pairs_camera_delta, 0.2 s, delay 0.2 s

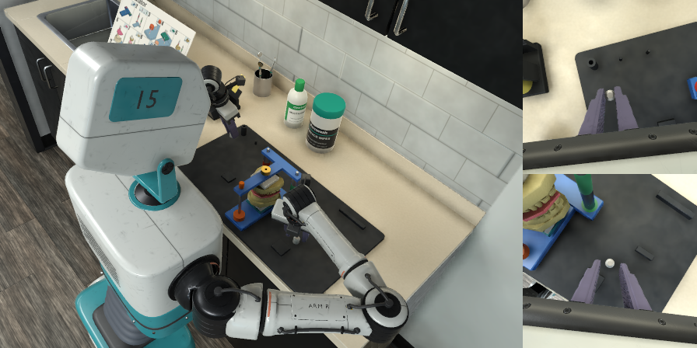R 100 169 1248, 5 42 91, 92 32 -20, 36. L -97 -142 1494, 19 51 84, 60 62 -51, 18. Base. Camera 1073, 9 -68 -73

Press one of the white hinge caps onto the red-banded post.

R: position x=+0 y=+0 z=+0 | L: position x=+50 y=+5 z=-90 rotation rx=-0.7 ry=+2.7 rz=+3.0 grip=-18 | base forward=+0 left=+0 turn_left=+0.0
